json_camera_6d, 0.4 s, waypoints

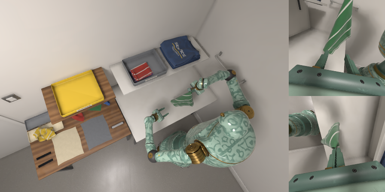R 411 -44 1281, -7 23 97, -55 -82 16, 2. L 196 143 1401, 76 -34 55, 56 78 -29, 51. Base. Camera 2344, 7 -39 -92
{"right": {"position": [0.411, -0.044, 1.281], "rotation": [-0.834, 0.521, -0.181, -0.547, -0.823, 0.156], "gripper": 0.002}, "left": {"position": [0.196, 0.143, 1.401], "rotation": [0.326, -0.525, -0.786, 0.556, 0.779, -0.291], "gripper": 0.051}, "base": [0.000, 0.000, 0.000]}

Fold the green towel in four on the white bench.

{"right": {"position": [0.410, -0.045, 1.281], "rotation": [-0.835, 0.521, -0.180, -0.547, -0.823, 0.157], "gripper": 0.003}, "left": {"position": [0.195, 0.143, 1.401], "rotation": [0.327, -0.527, -0.785, 0.556, 0.778, -0.291], "gripper": 0.051}, "base": [-0.062, 0.020, -0.126]}
